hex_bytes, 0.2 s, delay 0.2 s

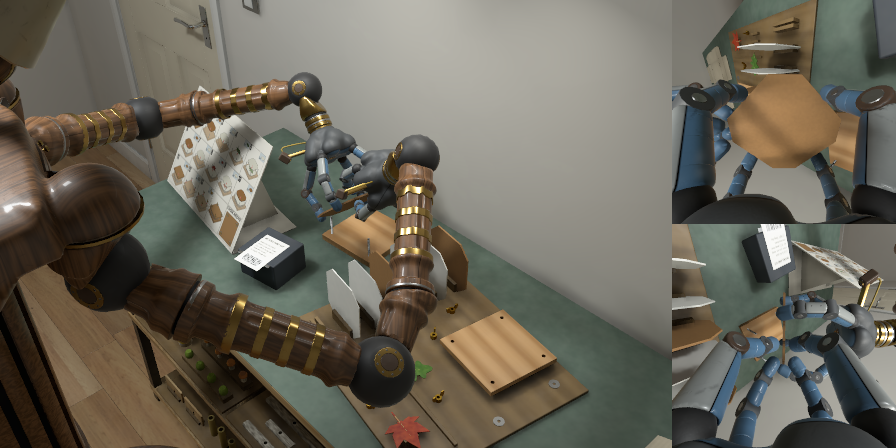R 13 931 1339, -35 71 62, 36 -50 78, 26, tips 0 -23 179, 23 0 179, 0 23 179, -23 0 179. L -19 993 1401, 34 71 -62, -87 49 9, 136, tips 0 79 179, 78 0 179, 0 -77 179, -78 0 179. Base. Camera 1193, -3 60 80, 100 5 0

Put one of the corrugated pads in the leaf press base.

7F05E96FF80B7F747EDDB80080080080080080080080080080080080068E83783B71466659B60D800800800800800800800800800800800800800800800
